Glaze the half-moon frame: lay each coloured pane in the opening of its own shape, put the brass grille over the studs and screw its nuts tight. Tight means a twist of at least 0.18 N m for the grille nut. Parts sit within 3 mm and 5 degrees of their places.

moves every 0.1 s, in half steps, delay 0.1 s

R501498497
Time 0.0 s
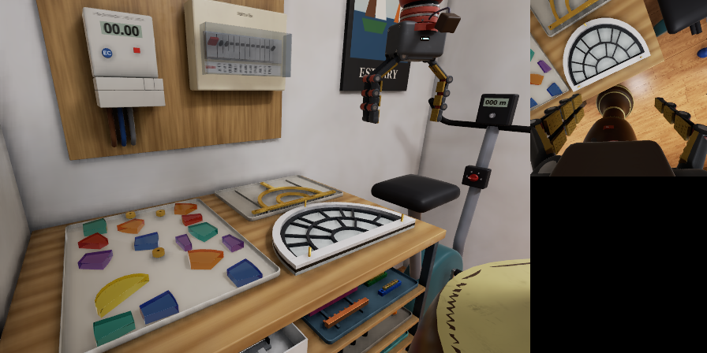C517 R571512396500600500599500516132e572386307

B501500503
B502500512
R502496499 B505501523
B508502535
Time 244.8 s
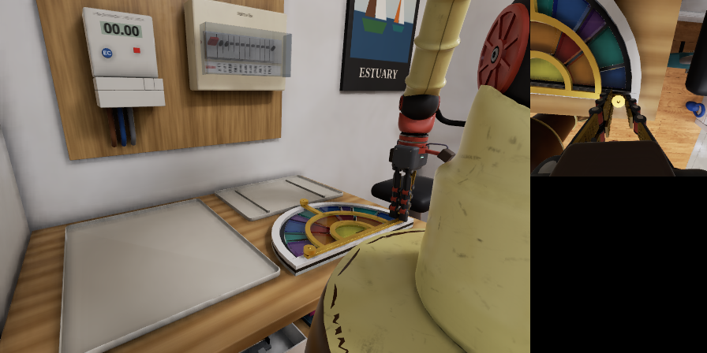C517 R592573423501600499592500540023e573420362

R499496498500612500500
R499496498502610499500
R499496498502610499500
R499496498502610499500
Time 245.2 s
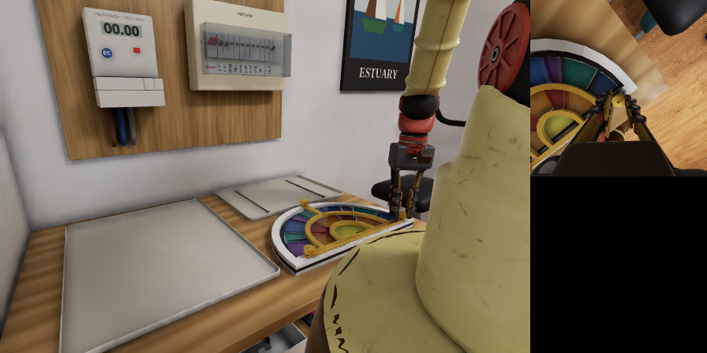C517 R592573423500600499593499462023e574420362

R499496498502612499500
R499496498502612499500
R499496498502610499500
R499496498500610500500
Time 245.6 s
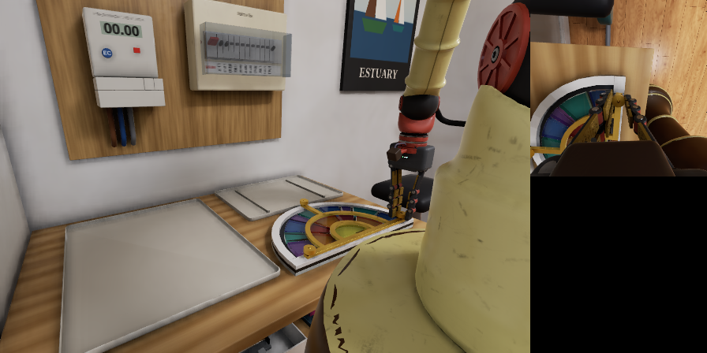C517 R592573423501600500538499407023e573420362

R501496497501610502500
R501496497503612501500
R501496497502612499500
R501496497500610500500
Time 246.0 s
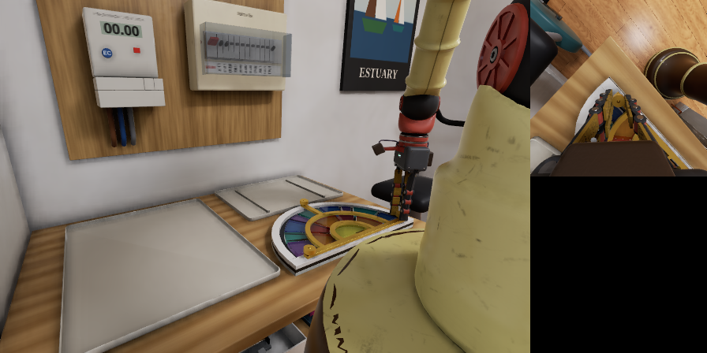C517 R592573423500600500460500409023e574420362

R501496497500610500500
R501496497502612499500
R501496497502612499500
R501496497500610500500
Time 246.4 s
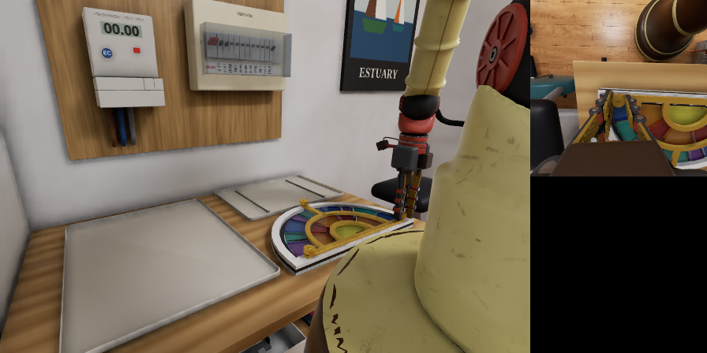C517 R592573423500600500406500465023e574420362

R501496497500602500515
R501496497500566500509
R501496497502526499500
hold
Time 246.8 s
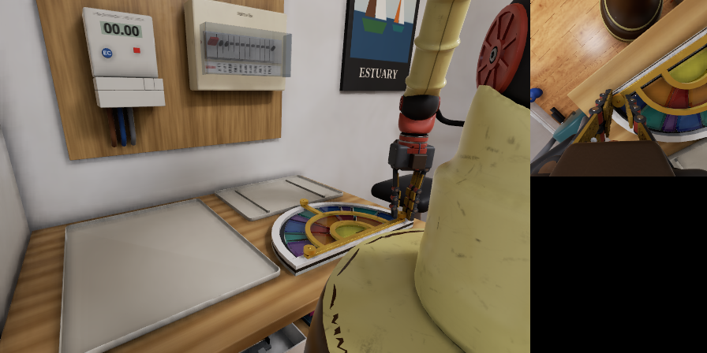C517 R592574423500600500400500504023e574420362

R501496497500500500500
hold
hold
hold
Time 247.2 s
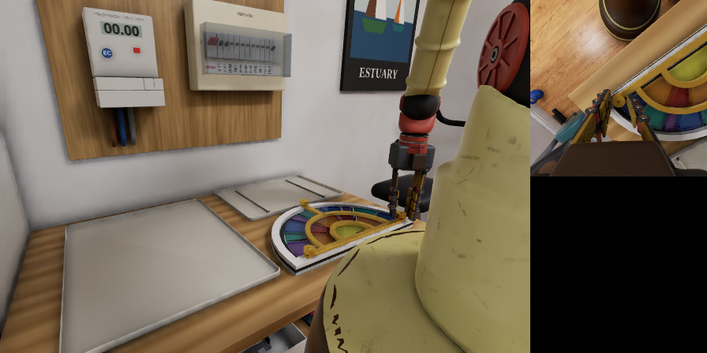C517 R592573423500600500400500504032e574420362

hold
hold
R500496496500454500500
R500496496500408500500
R501496497500388500500
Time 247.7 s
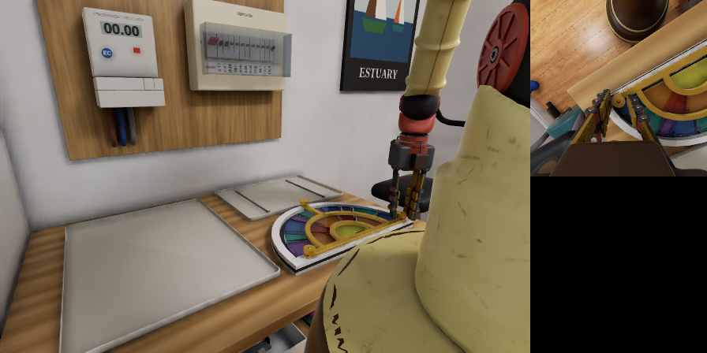C517 R592573423500600500407500463032e574420362

R499496498500386500500
R499496498500386500500
R501496497500386500500
R501496497500386500500
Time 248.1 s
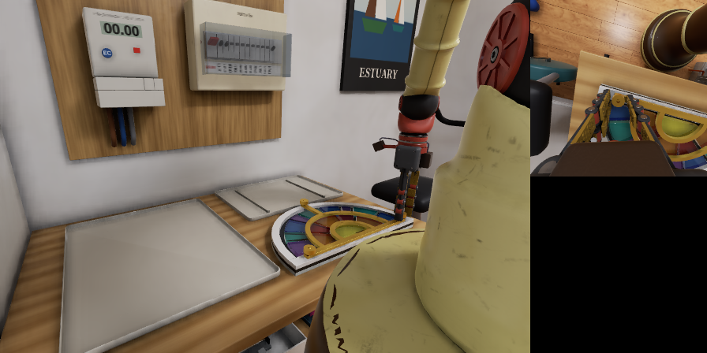C517 R592573423500600500454500411032e573420362

R501498497500386500500
R501498497500386500500
R501496497500386500500
R501496497500386500500
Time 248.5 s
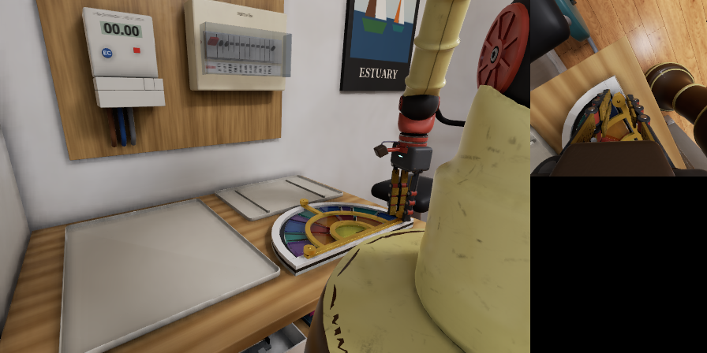C517 R592573423500600500543500410032e574420362

R501496497500386500500
R501498497498386501500
R501496497500386500500
R501496497500386500500
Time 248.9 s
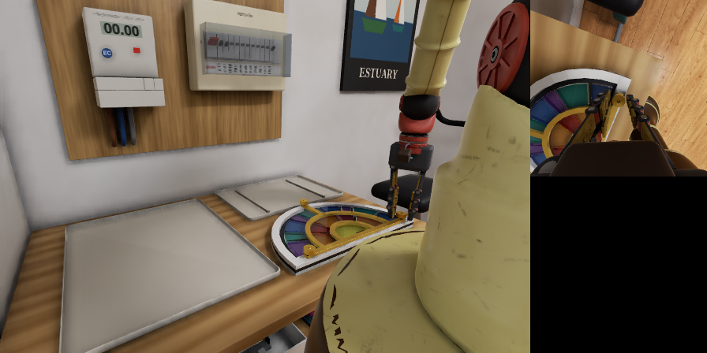C517 R592573423500600500592500461032e574420363

R501496497500386500500
R499496498500386500500
R499496498500386500500
R501496497500386500500
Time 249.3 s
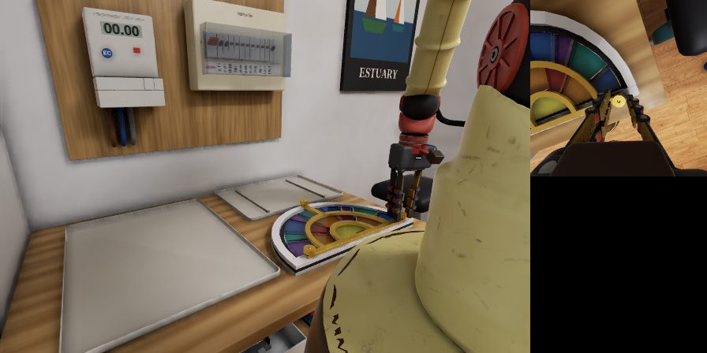C517 R592573423500600500587500550032e574420363

R501498497500386500500
R501496497500386500500
R501496497500386500500
R501496497500386500500
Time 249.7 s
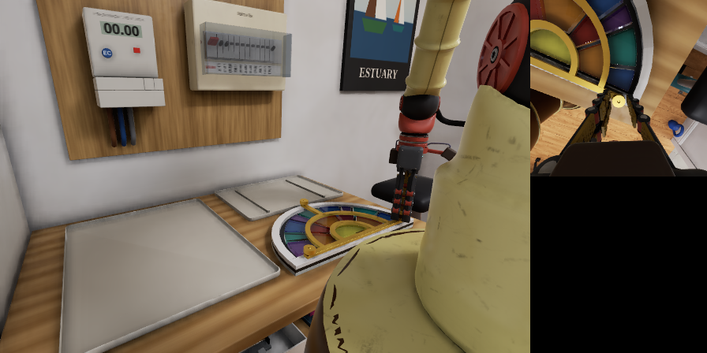C517 R592573423500600499522501597032e574420363

R499496498500386500500
R499496498500386500500
R501496497500386500484
R501498497500386500500
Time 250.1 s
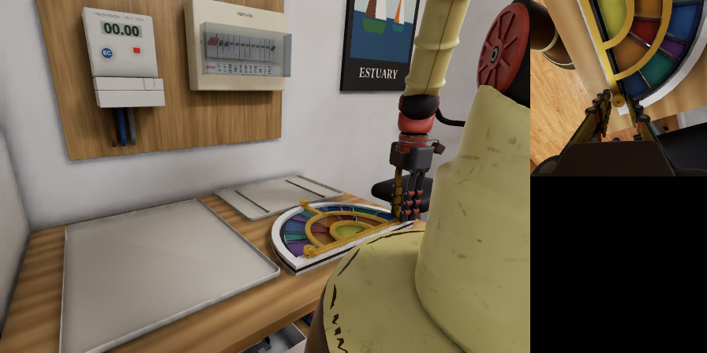C517 R592573423500600499453501588032e574420363

R501496497501392502500
R501496497501430502500
R501496497
hold
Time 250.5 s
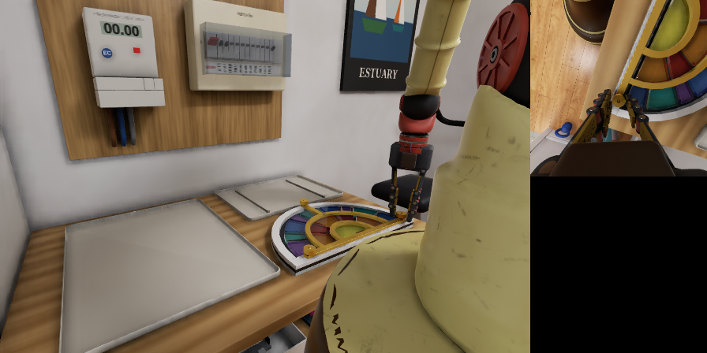C517 R592573423500600500415500553024e574420363

hold
hold
hold
R501496497500546500504
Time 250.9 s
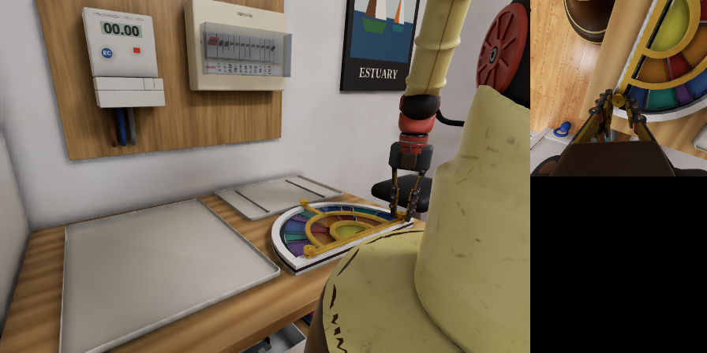C517 R592573423500600500416500553023e574420363

R501496497499590498500
R501496497499612498500
R500496496500614500500
R500496496500614500500
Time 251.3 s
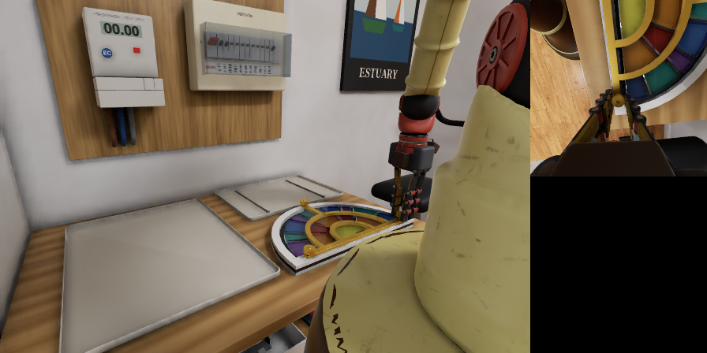C517 R592573424500600500482500598023e574420363

R500496496500614500500
R500496496500614500500
R500496496500614500500
R500496496500614500500
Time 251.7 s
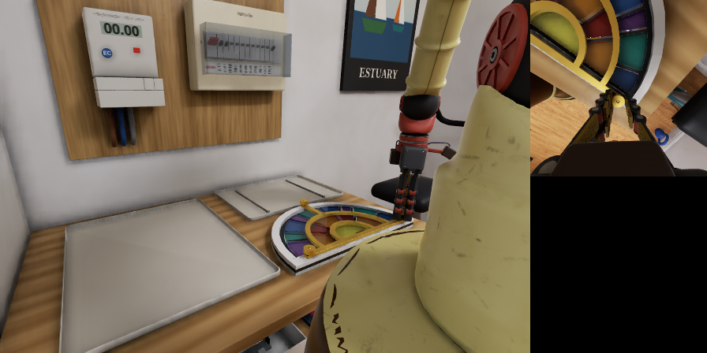C517 R592573424500600500559500581023e574420363

R500496496500616500500
R498496496500616500500
R498496496500614500500
R498496496500614500500
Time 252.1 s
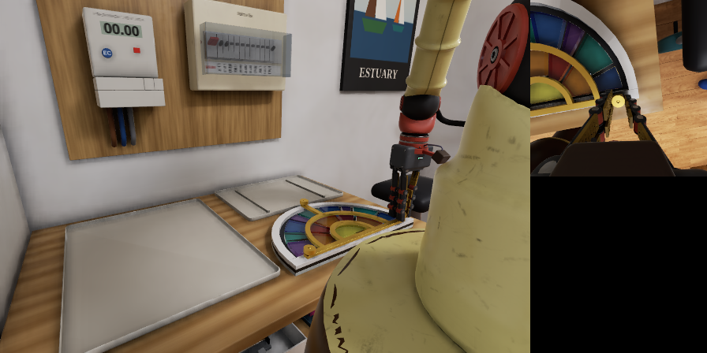C517 R592573423500600500599500511023e574420363

R498496496500614500500
R498496496500614500500
R499496498500614500500
R499496498500614500500
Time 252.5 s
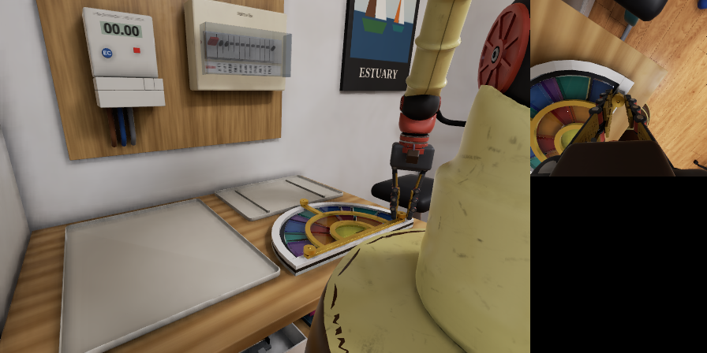C517 R592574423500600500576500435023e574420363

R499496498500614500500
R499496498500614500500
R499496498500614500500
R499496498500614500500
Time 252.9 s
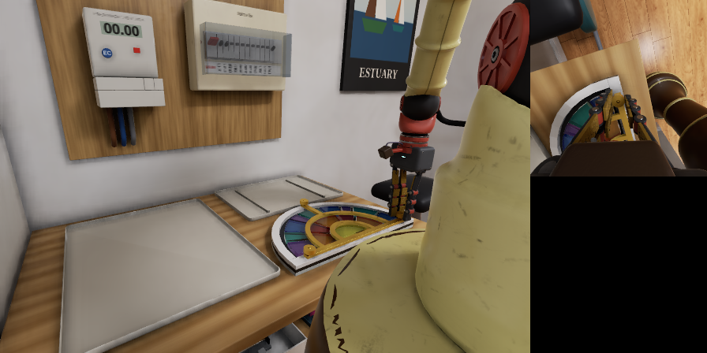C517 R592574423500600500514500401023e574420363

R499496498500614500500
R499494498500616500500
R499494498500616500500
R499494498500614500500
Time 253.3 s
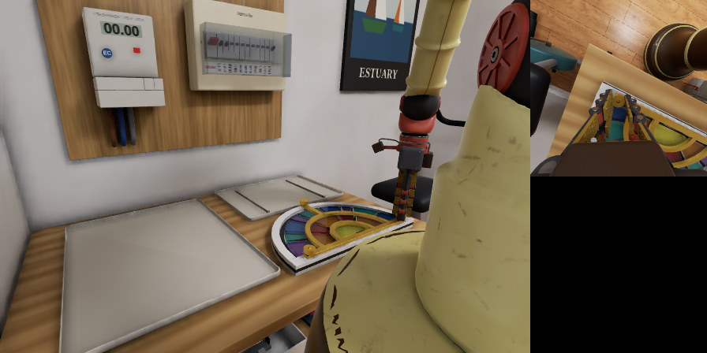C517 R592574423500600500429500430023e574420363

R501494497500614500500
R501494497500614500500
R501494497500606500514
R501494497500568500509
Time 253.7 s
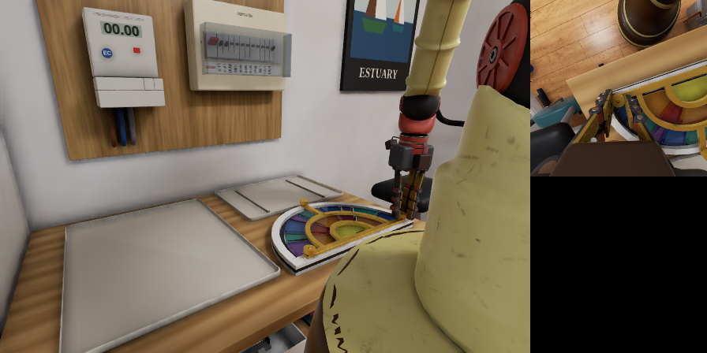C517 R592574423500600500400500499023e574420363

R501494497500528500500
hold
hold
hold
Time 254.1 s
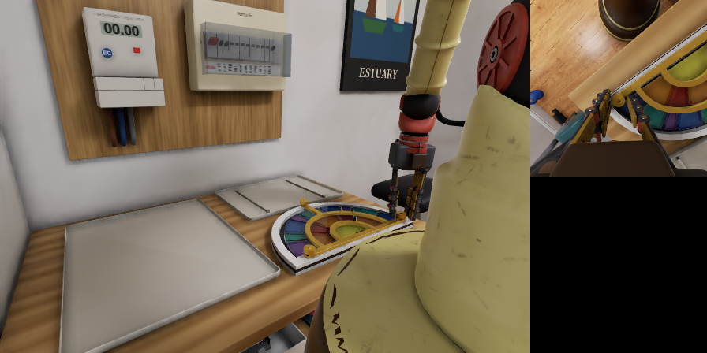C517 R592573423500600500400500504032e574420363

hold
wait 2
R501498497500454500500
R501498497500410500500
R501496497500390500500
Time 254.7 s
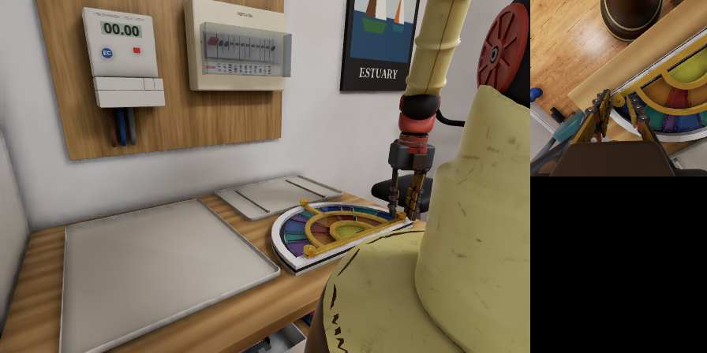C517 R592573423500600500401500483032e574420363

R501496497500388500500
R501496497500388500500
R501496497500388500500
R499496498500388500500
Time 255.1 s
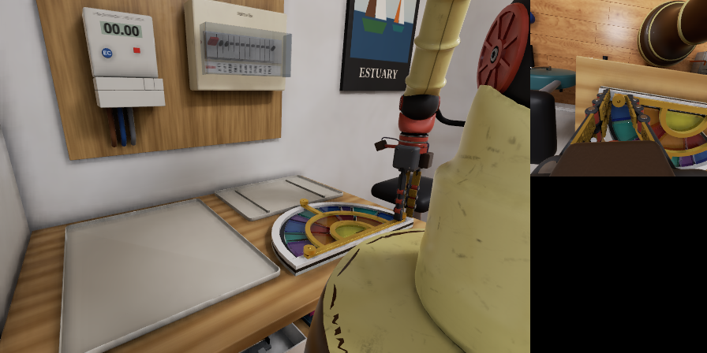C517 R592573423500600499444500417032e574420363

R498496496500388500500
R500498496500388500500
R501498497500388500500
R501496497500390500500
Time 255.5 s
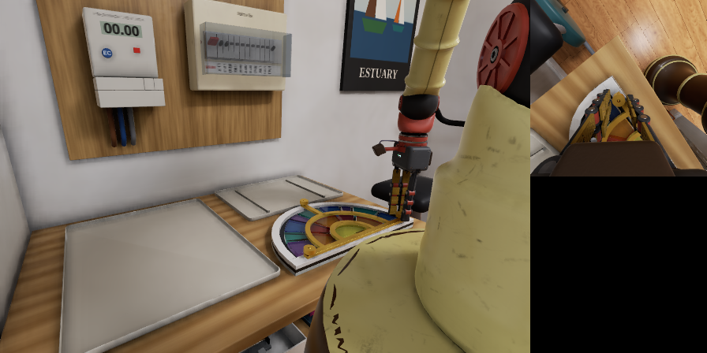C517 R592573423501600500531500405032e574420363

R501496497500390500500
R501496497500388500500
R501496497500388500500
R501496497500388500500
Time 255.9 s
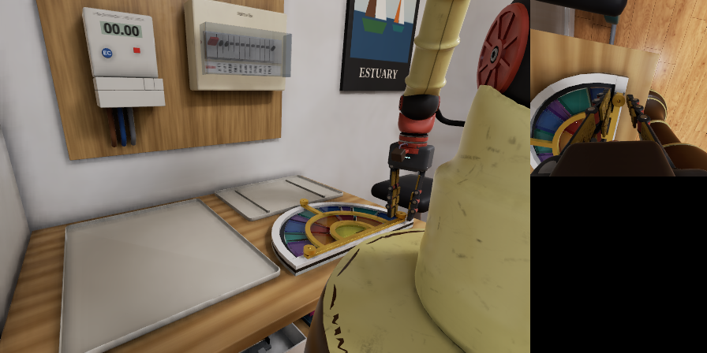C517 R592573423500600500585500447032e574420363

R501498497498388501500
R501498497500388500500
R501496497500388500500
R500496496500388500500
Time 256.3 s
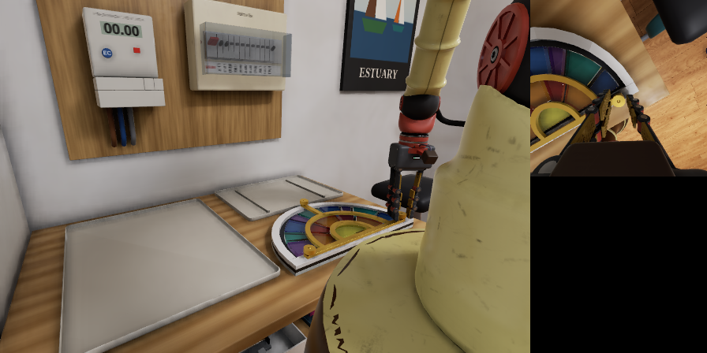C517 R592573423500600500594500534032e574420363

R499496498500388500500
R499498498500388500500
R501496497500388500500
R501496497500390500500
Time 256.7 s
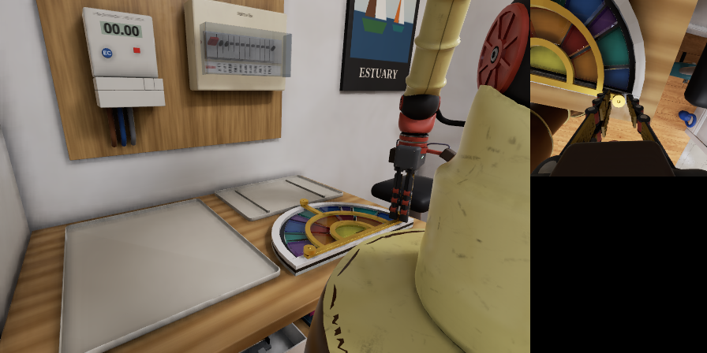C517 R592573423500600499549500587032e574420363

R501496497500390500484
R499498498500388500500
R499498498500394500500
R501496497502432499500
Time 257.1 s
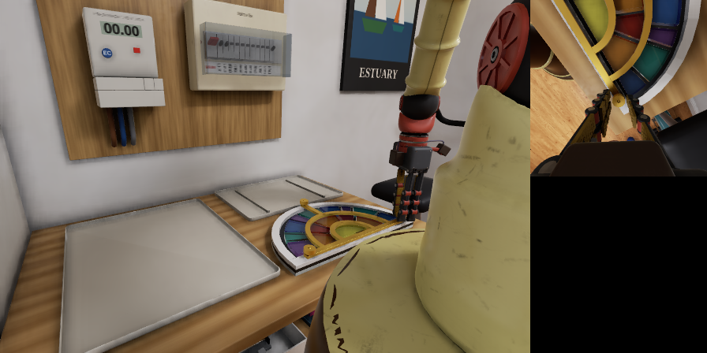C517 R592573423500600499472501596032e574420363

hold
hold
hold
hold
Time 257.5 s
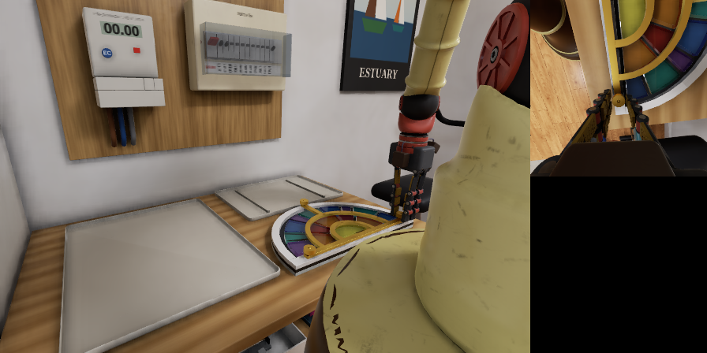C517 R592573423501600500453500589024e574420363

hold
hold
R500496496500544500500
R500496496500588500500
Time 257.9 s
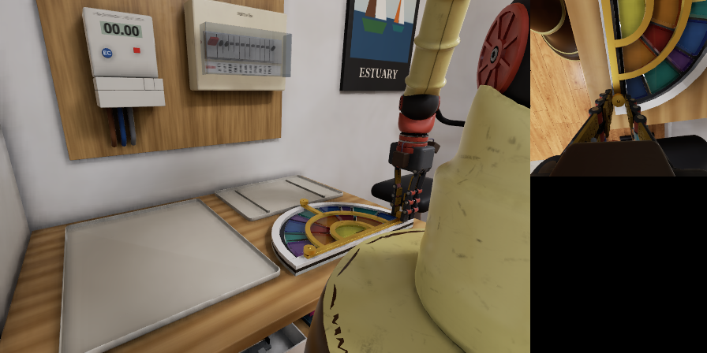C517 R592573423501600500456500590023e574420363

R500496496500610500500
R500496496501612502500
R498496496501612502500
R499496498500612500504
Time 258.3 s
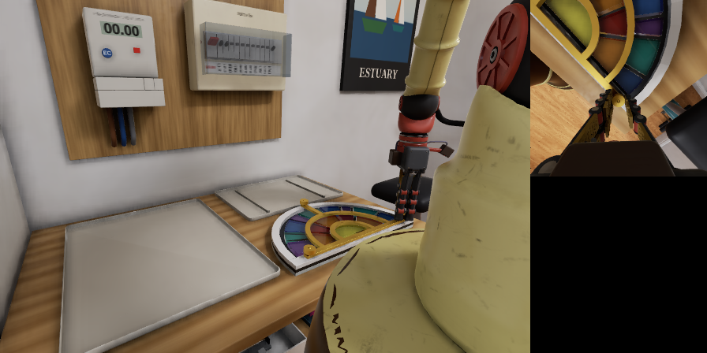C517 R592573423500600500541500591023e574420363

R499496498500612500500
R499496498500612500500
R499496498501612502500
R499496498503612501500
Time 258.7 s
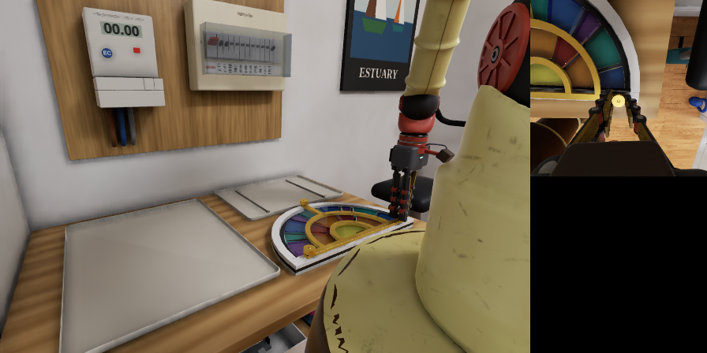C517 R592573423500600499590500543023e574420363

R499496498502612499500
R499496498500612500500
R499496498500612500500
R499496498502612499500
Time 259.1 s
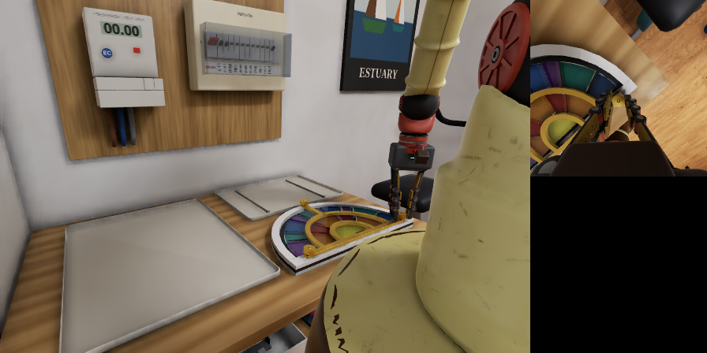C517 R592573423500600499589499455023e574420363

R499496498502612499500
R501496497502612499500
R501496497501612502500
R501496497503612501500
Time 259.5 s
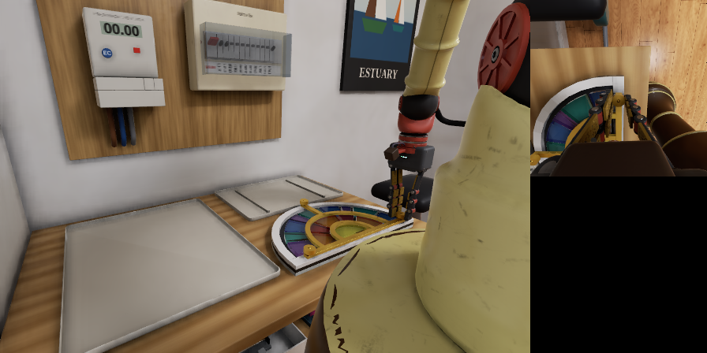C517 R592573423500600499530499405023e574420363

R501496497502612499500
R501496497502612499500
R501496497500612500500
R501496497500612500500
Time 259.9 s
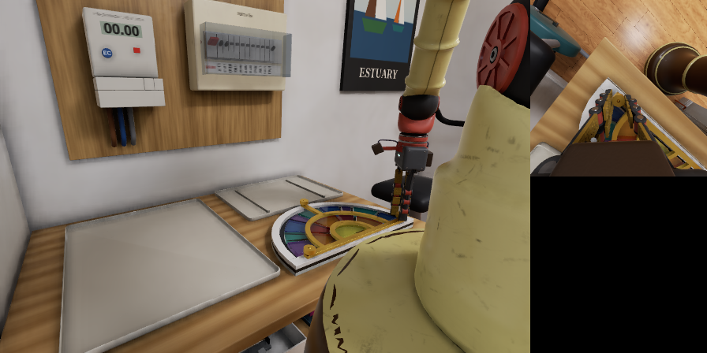C517 R592573423500600499452500412023e574420363

R501496497502612499500
R501496497502612499500
R501496497502612499500
R501496497502604499514
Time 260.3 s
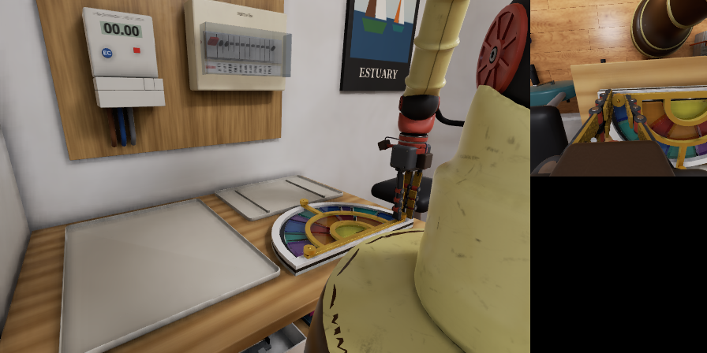C517 R592574423500600499403500474023e574420363

R500496496502566499509
R500496496500526500500
hold
hold
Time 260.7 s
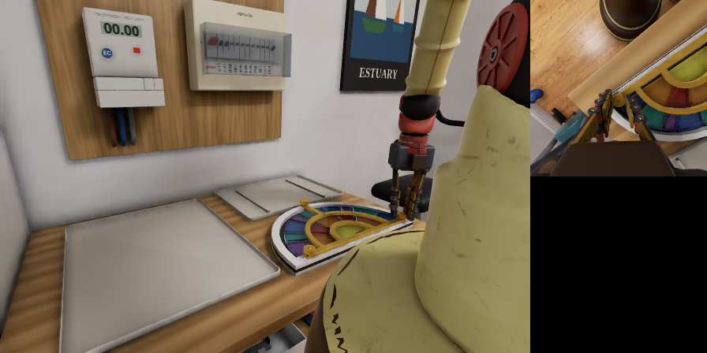C517 R592573423500600499400500504032e574420363

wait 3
R501496497
hold
R502496499
hold
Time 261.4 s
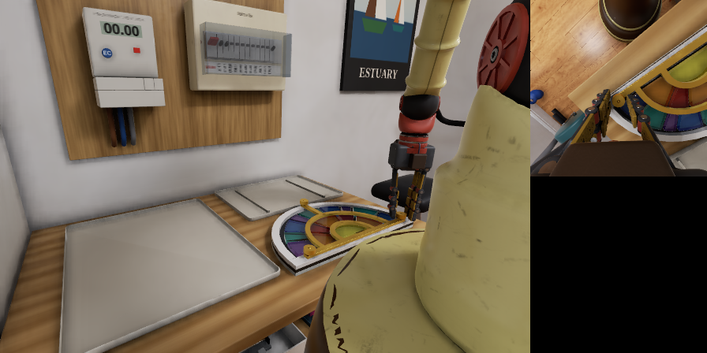C517 R592573423500600499400500504032e574420363

hold
hold
R501496497502456499500
R501496497500412500500
R501496497500390500500
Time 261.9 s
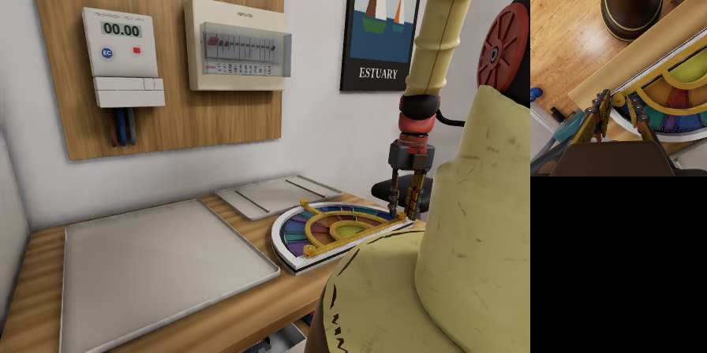C517 R592573423500600500403500474032e574420363

R501496497500388500500
R501498497500388500500
R498496496500388500500
R499496498500388500500
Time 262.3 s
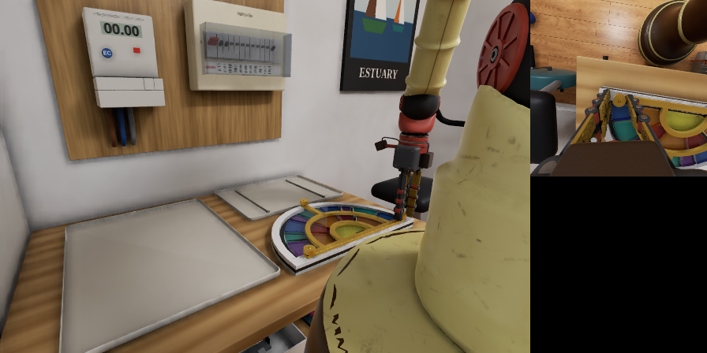C517 R592573424500600500443500418032e574420363

R501496497500388500500
R501498497500388500500
R501498497500388500500
R501496497500388500500
